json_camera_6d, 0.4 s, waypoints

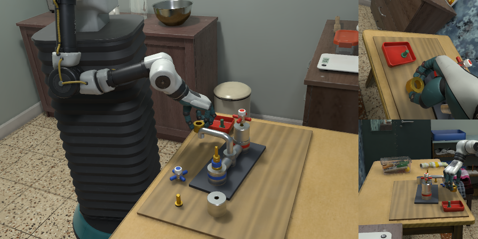R 63 15 1169, 7 86 50, 96 -19 20, 31, tips 15 24 124, 23 70 126, 6 69 126, -10 40 59, -21 40 54. Base. Camera 682, -7 -86 -50
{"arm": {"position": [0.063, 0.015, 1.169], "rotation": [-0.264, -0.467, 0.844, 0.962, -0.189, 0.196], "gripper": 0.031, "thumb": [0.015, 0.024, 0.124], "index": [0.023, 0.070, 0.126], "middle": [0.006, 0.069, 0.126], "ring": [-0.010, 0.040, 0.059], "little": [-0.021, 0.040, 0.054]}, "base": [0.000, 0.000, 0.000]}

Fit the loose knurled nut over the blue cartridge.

{"arm": {"position": [0.065, -0.034, 1.094], "rotation": [-0.318, -0.453, 0.833, 0.946, -0.218, 0.242], "gripper": 0.015, "thumb": [0.016, 0.038, 0.121], "index": [0.023, 0.062, 0.124], "middle": [0.006, 0.062, 0.123], "ring": [-0.010, 0.041, 0.057], "little": [-0.022, 0.041, 0.052]}, "base": [0.000, 0.000, 0.000]}
